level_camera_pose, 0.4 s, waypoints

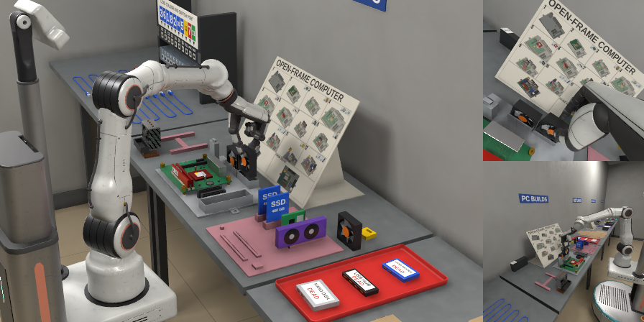R 18 957 2154, -1 100 0, 89 1 45, 8, tips 22 45 177, 22 86 178, 9 64 89, -14 60 80, -31 60 72. Base. Camera 1888, 0 42 91, 100 0 0
R504739789499600500589501545008t500500500i500500500m500500500r500500500l500500500 B500500500

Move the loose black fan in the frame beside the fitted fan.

R504740789503600495590499544000t502519494i504481494r499500500l501500500
